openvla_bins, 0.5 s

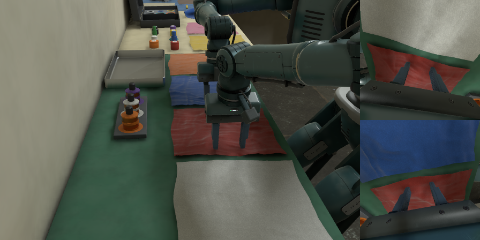R 106 -38 1031, 3 96 29, 100 -4 3, 49. L 111 51 848, 1 80 59, -100 4 -3, 50. Base. Camera 449, -1 -89 -45

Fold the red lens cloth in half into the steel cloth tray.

128 132 130 128 128 128 113 128 131 130 128 128 128 117 128 128 128
